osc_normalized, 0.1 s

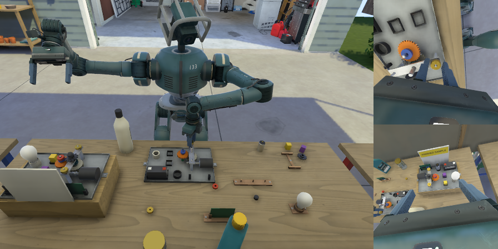R 426 -467 408, 72 7 -69, 10 -100 0, 110. L 382 58 77, 0 0 -100, -88 47 0, 32. Base. Camera 1108 22 743, -79 1 -61, 0 100 2

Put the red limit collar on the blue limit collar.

[0.000, 0.000, 0.000, 0.000, 0.000, 0.000, -1.00, -0.001, -0.002, 0.028, 0.000, 0.000, 0.000, 0.42, 0.000, 0.000, 0.000]
